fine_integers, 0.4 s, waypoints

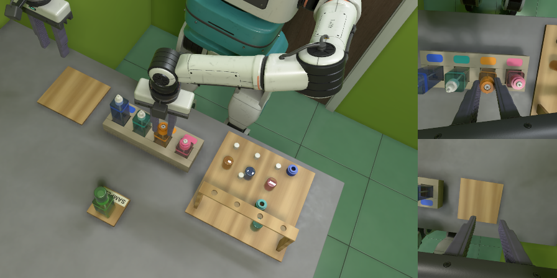R 433 -324 188, 0 0 -100, 6 -100 0, 47. L 442 10 108, 0 0 -100, -26 97 0, 29. Base. Camera 869 256 1008, -46 -13 -88, -49 86 13
43269,-32413,18795,31401,964,-26,4675,44184,986,10754,4065,-31137,-49,2879,0,0,0

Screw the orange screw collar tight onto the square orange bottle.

43278,-32421,18789,31394,960,-35,4675,44202,903,10634,-9462,-29969,37,1893,-7,-1,0
